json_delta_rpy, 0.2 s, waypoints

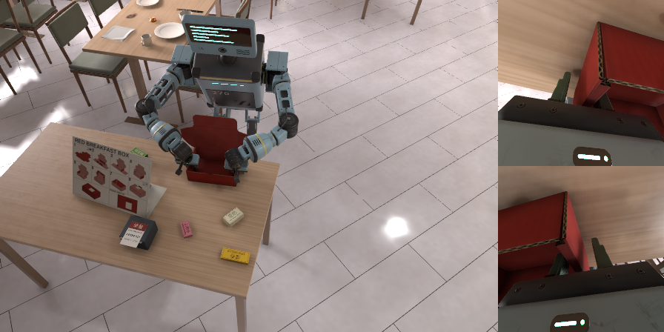R 507 -141 31, -37 1 -93, -2 -100 0, 40. L 507 102 25, -40 1 -92, -2 -100 -1, 39. Base. Camera 1657 313 1410, -65 -9 -76, -13 99 0

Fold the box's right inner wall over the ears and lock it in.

{"right": {"position": {"x": 3.5, "y": 1.0, "z": 44.9}, "rotation": {"roll": -0.1, "pitch": -0.1, "yaw": -0.3}, "grip": 0.40}, "left": {"position": {"x": 2.1, "y": 0.4, "z": 38.1}, "rotation": {"roll": -0.4, "pitch": 1.7, "yaw": 0.3}, "grip": 0.38}, "base": {"forward": 0.0, "left": 0.1, "turn_left": 0.0}}
